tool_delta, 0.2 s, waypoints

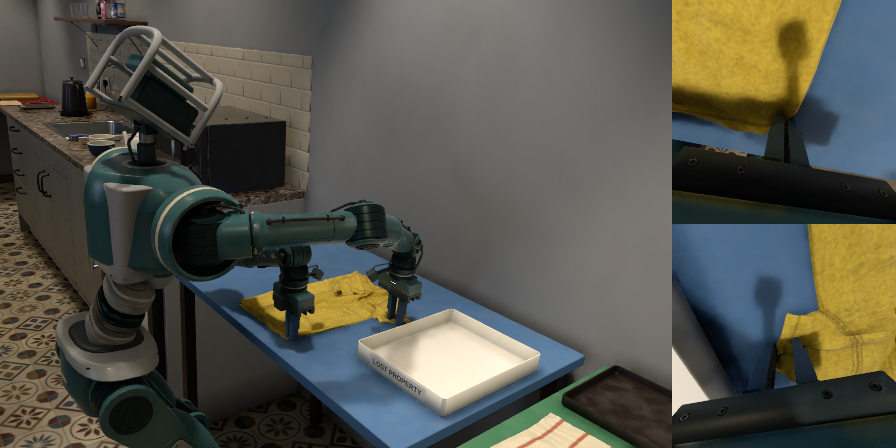R 189 693 1379, -4 100 6, -61 -7 79, 21. L -71 693 1267, -1 100 1, 61 1 -79, 3. Base. Camera 1507, 2 31 95, 100 -5 0

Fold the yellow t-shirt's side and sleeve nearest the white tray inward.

R501506502501500500490 L500500502500500500503
